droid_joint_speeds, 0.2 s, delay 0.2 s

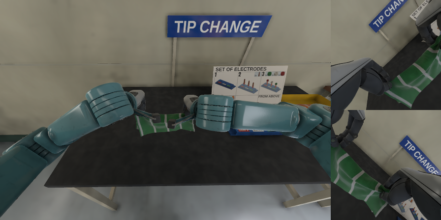R joints 83 32 -77 130 32 -102 85, 479 -85 200, 23 0 -97, 97 0 23, 0, tips 16 40 123, 21 53 125, 4 54 124. L joints 66 24 -55 131 22 -113 65, 478 90 221, 24 0 -97, -97 0 -24, 0, tips 15 -41 123, 21 -55 125, 4 -55 124. Torso joints 295. Base. Head 0 43. Camera 156 0 535, 73 0 -68, 0 -100 0

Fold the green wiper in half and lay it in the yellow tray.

[0.00, -0.01, 0.00, 0.00, 0.00, -0.01, 0.00, 1.00, 0.000, 0.000, 0.000, 0.000, 0.000, 0.000, 0.000, 0.000, 0.000, 0.00, 0.01, 0.00, 0.01, 0.00, 0.00, 0.00, 1.00, 0.000, 0.000, 0.000, 0.000, 0.000, 0.000, 0.000, 0.000, 0.000, 0.000, 0.009, -0.279, -0.01, 0.00, 0.00]
